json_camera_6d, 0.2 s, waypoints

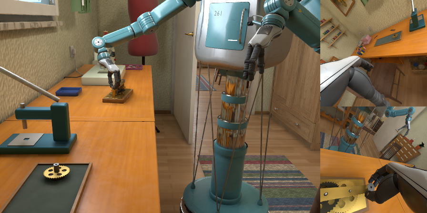R -236 -105 1459, -2 96 29, 67 23 -71, 22, tips 16 27 124, 25 64 126, 6 64 125. L 278 -99 842, -2 96 29, 60 -22 77, 96, tips 15 12 123, 21 -106 124, 4 -106 125. Base. Camera 413, 2 -96 -29
{"right": {"position": [-0.236, -0.105, 1.459], "rotation": [0.746, -0.179, 0.642, 0.666, 0.233, -0.709], "gripper": 0.022, "thumb": [0.016, 0.027, 0.124], "index": [0.025, 0.064, 0.126], "middle": [0.006, 0.064, 0.125]}, "left": {"position": [0.278, -0.099, 0.842], "rotation": [-0.803, -0.190, 0.565, 0.595, -0.220, 0.773], "gripper": 0.096, "thumb": [0.015, 0.012, 0.123], "index": [0.021, -0.106, 0.124], "middle": [0.004, -0.106, 0.125]}, "base": [0.000, 0.000, 0.000]}

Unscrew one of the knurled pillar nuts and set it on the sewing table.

{"right": {"position": [-0.236, -0.104, 1.459], "rotation": [0.941, -0.080, 0.329, 0.338, 0.283, -0.898], "gripper": 0.031, "thumb": [0.016, 0.022, 0.124], "index": [0.024, 0.072, 0.125], "middle": [0.006, 0.070, 0.125]}, "left": {"position": [0.278, -0.100, 0.842], "rotation": [-0.796, -0.188, 0.575, 0.605, -0.214, 0.767], "gripper": 0.096, "thumb": [0.015, 0.012, 0.123], "index": [0.021, -0.106, 0.124], "middle": [0.004, -0.106, 0.125]}, "base": [0.000, 0.001, 0.000]}
